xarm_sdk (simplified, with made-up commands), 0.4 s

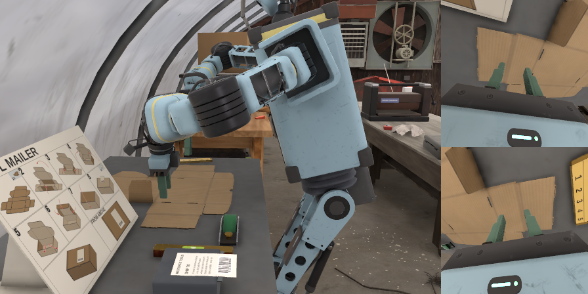R 417 -134 80, -2 20 -98, 11 -97 -20, 41. L 372 285 81, 1 -20 -98, 11 -97 20, 40. Base. Camera 46 1244 446, 17 -96 -24, -98 -17 0
right.set_servo_cartesian([416.9, -134.4, 80.4, -168.6, -0.1, 6.3])
right.set_gripper_position(313)
left.set_servo_cartesian([372.2, 284.9, 80.8, 168.4, 0.5, 6.1])
left.set_gripper_position(312)
base.move(0.0, 0.0, 0.0)

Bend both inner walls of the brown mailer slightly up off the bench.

right.set_servo_cartesian([405.1, -207.8, 39.8, -174.3, 0.4, 6.3])
left.set_servo_cartesian([344.4, 354.5, 40.2, 173.9, 0.6, 6.2])
base.move(0.1, 0.0, 0.0)
